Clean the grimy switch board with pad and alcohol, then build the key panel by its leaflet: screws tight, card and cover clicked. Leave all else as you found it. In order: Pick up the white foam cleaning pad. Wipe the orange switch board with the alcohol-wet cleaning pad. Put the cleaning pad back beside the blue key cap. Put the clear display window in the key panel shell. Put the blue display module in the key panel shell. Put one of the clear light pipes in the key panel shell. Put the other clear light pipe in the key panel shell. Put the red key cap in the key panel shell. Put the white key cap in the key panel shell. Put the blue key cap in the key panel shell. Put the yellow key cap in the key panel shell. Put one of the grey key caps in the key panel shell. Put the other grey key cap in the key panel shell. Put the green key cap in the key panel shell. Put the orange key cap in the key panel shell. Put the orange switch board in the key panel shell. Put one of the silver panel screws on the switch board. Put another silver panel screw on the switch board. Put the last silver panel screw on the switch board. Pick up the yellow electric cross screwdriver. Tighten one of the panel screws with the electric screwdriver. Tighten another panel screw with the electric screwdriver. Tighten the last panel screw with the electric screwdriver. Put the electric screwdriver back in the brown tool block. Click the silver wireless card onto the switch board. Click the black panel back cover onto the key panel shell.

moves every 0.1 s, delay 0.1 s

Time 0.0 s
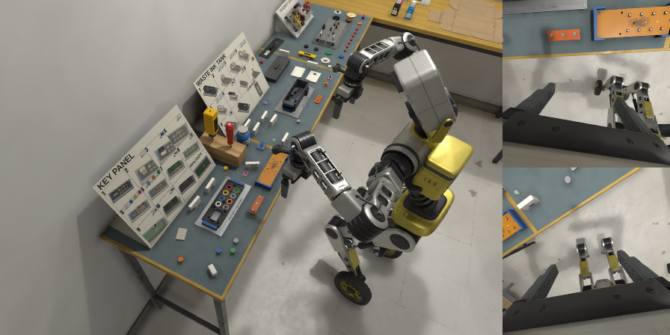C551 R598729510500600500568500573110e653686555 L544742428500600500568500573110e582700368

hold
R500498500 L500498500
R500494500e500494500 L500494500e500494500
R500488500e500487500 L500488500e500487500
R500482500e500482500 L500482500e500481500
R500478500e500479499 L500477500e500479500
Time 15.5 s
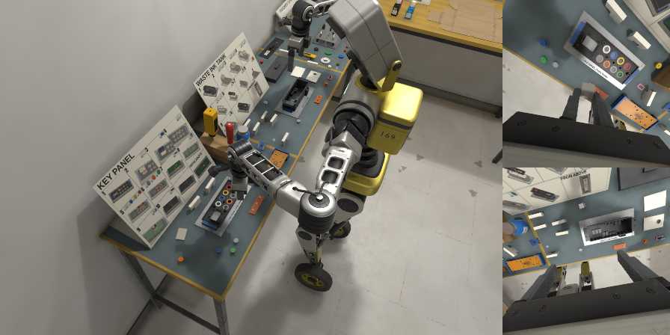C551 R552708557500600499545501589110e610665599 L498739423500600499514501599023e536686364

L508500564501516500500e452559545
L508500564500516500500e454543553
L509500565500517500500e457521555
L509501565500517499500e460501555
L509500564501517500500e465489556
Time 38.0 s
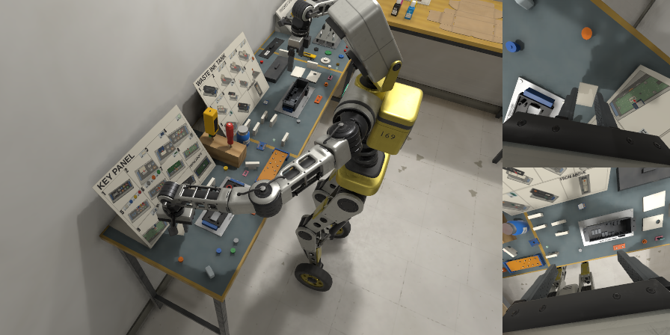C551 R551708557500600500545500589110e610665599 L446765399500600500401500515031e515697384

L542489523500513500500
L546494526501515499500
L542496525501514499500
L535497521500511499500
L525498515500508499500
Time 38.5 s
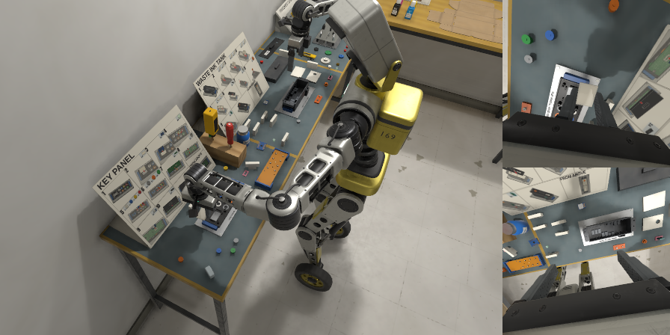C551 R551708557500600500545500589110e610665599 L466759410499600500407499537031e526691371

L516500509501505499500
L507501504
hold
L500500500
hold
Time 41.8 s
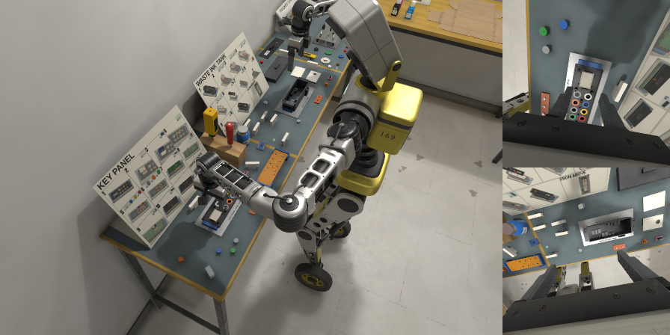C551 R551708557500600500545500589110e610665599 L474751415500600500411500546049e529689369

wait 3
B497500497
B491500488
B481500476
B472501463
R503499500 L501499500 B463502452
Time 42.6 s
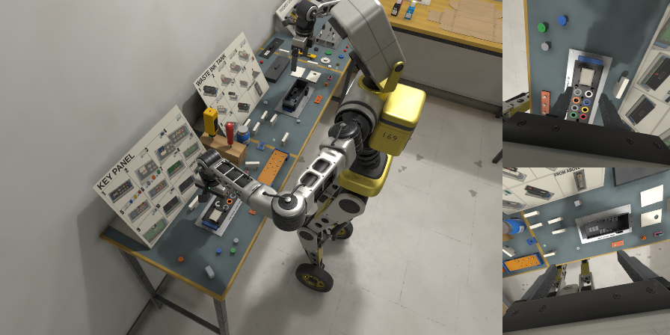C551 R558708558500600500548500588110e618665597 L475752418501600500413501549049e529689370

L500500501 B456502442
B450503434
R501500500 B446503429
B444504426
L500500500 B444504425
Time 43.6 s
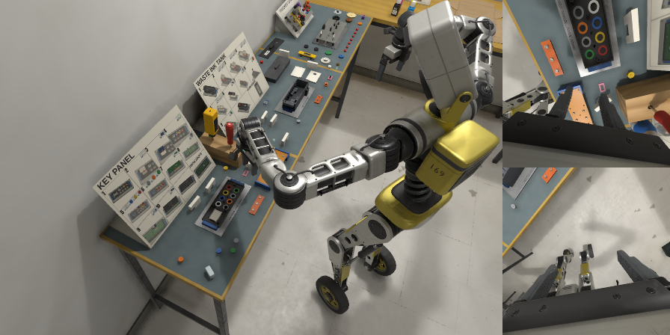C551 R650708535499600500585501552110e724665536 L508752456500600500449501586049e531689389

R498500501 L499501500 B473501465
L499501499 B482500477
B492500489
R498501502 L499501500 B499500489
L499501500 B501500476
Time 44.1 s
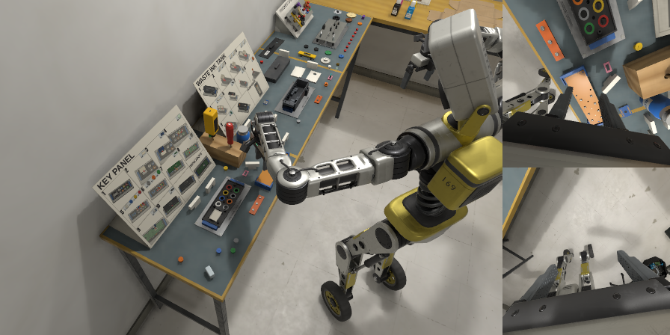C551 R665708526499600500590501544110e736665523 L516751460500600500457500590049e532689390

R500501500 B501500458
R503500499 L502499501 B500500447
R502500500 B499500447
L500500501 B499500458
B500500476
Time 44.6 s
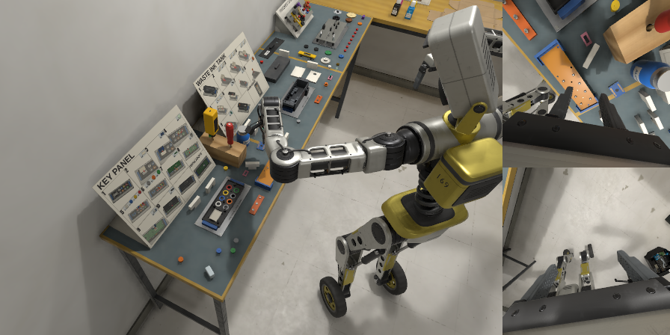C551 R682708524500600500596500528110e753665508 L524752484500600499473501596049e528689414

R499500500 L499500499
R498500500
L499500499
hold
hold
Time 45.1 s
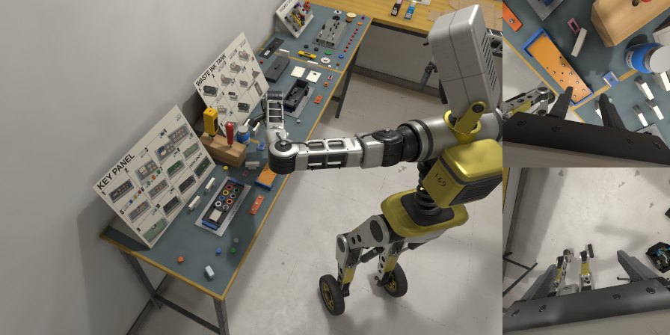C551 R684708523500600500597500526110e753665507 L526752487500600500475501597049e528689415

hold
hold
L499501503499496501500
L498502507497491502500
L496504513495483504500
L494506517493476505500
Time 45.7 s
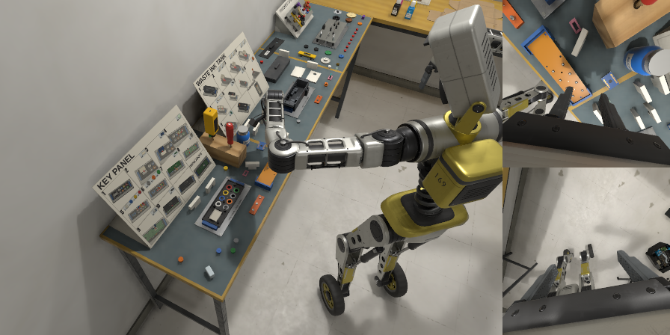C551 R684708523500600500597500526110e753665507 L525752489498600496466503594049e528691421

L493506520492472506500
L493506522491470507500
L493507523491470509500
L494507522492471511500
L494506519494474511500
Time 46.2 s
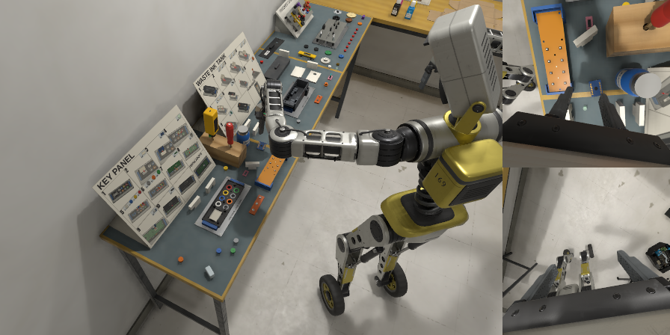C551 R684708523500600500597500526110e753665507 L521756500492597478422507562049e532697443

L495504515495479509500
L497503511497486506500
L498502507498492504500
L499501503499496502500
L500500501
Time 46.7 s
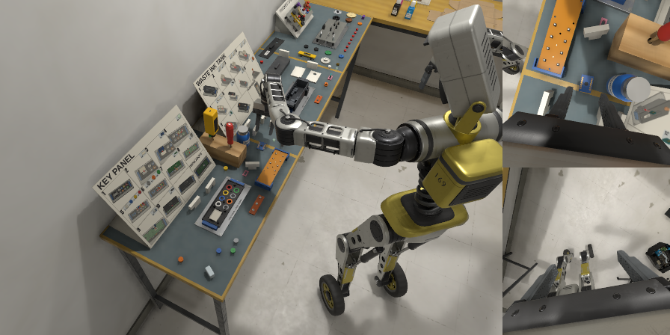C551 R684708523500600500597500526110e753665507 L520758507488594468406500535049e536698454

hold
hold
hold
hold
L498505495
L496512490e496500491
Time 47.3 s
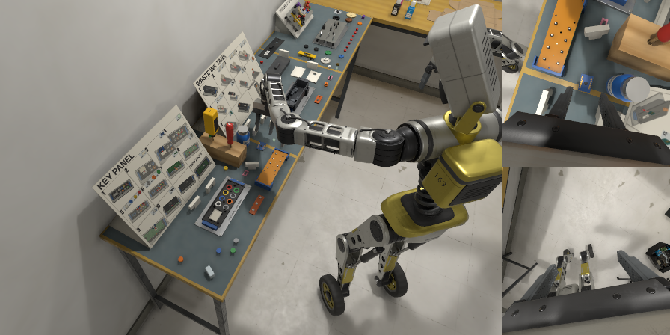C551 R684708523500600500597500526110e753665507 L519758506488594468406500535049e536699453

L496521488
L497526490
L498527493
L499524498
L500518500
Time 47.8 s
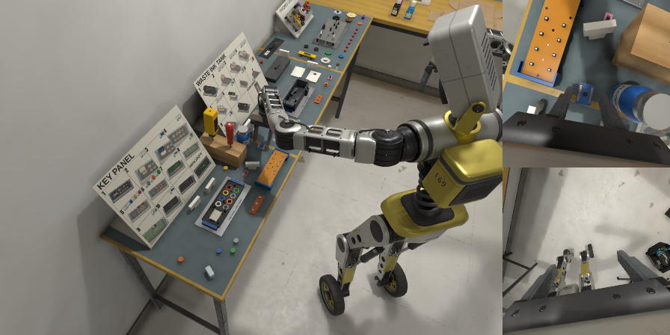C551 R684708523500600500597500526110e753665507 L518770502488594468406500535049e535701450

L500512500
L500506500
hold
hold
L500500500500500501493
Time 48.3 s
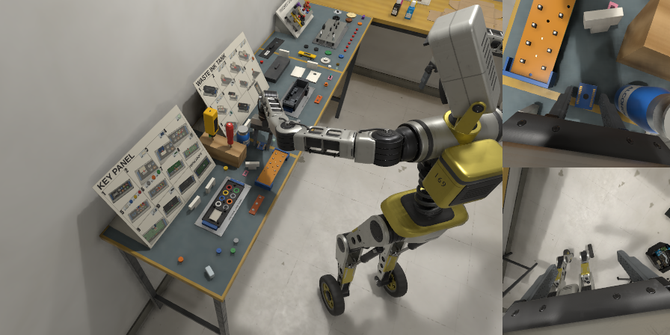C551 R684708523500600500597500526110e753665507 L518775502488594468406500535049e537704451

hold
L500500500500500500493
hold
L500500500500500500493
hold
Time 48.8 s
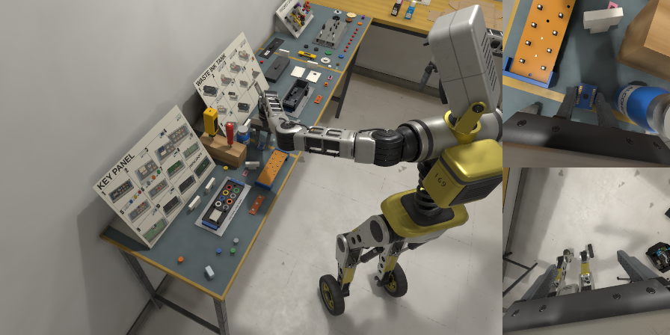C551 R684708523500600500597500526110e753665507 L518775502488594468406500535030e537704451

L500500500500500500493
hold
hold
L500500500500500500504
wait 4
L500493500
L500484500
L500474498
L499469493
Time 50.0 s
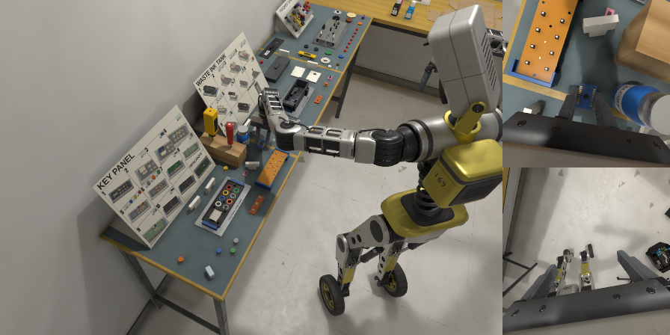C551 R684708523500600500597500526110e753665507 L518768502487594468406499535031e535702449

L496474477
L493483459500501499500e485486457
L491491446500502499500e486485446
L491495442e490484444
L491497441499502500500e495483444
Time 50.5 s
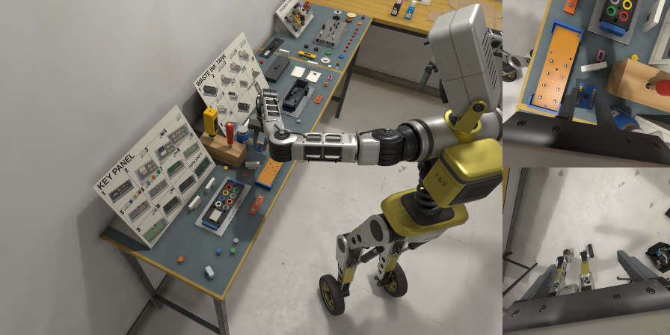C551 R684708523500600500597500526110e753665507 L514760483487594469407499537031e529696432

L490497441
L486496442500501500500
L482497444500502499500
L476498448
L470499451500501500500e510485467
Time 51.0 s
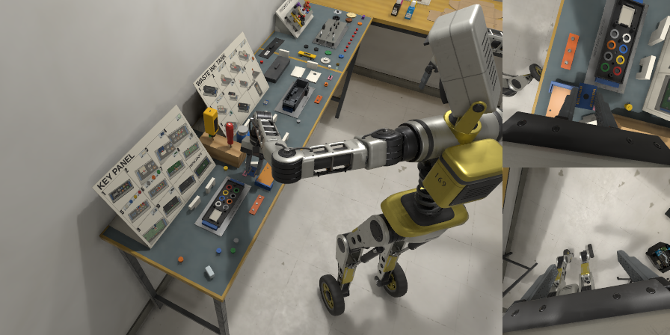C551 R684708523500600500597500526110e753665507 L506758451486594469409500540031e529684404

L464499453500502500500
L461499455
L460500456499502500500
L460500458
L464500462500502501500
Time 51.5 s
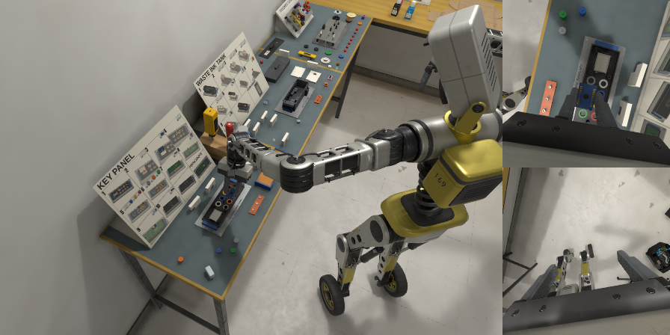C551 R684708523500600500597500526110e753665507 L486758427486594469410501543031e534678391

L469500468
L479499478
L488499487
L494500494
L498500498
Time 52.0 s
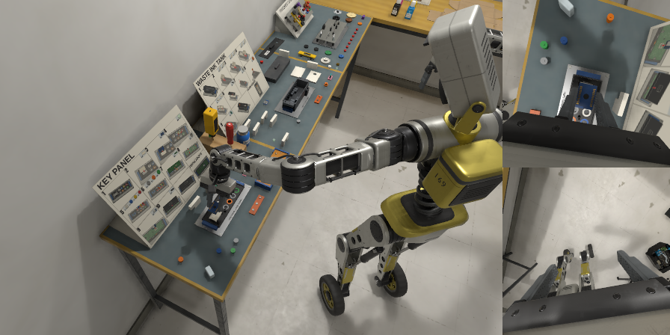C551 R684708523500600500597500526110e753665507 L473758414485594470410500544031e535677390

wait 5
L500500501
hold
L500500501
hold
hold
L500505501500501500500
L501511501
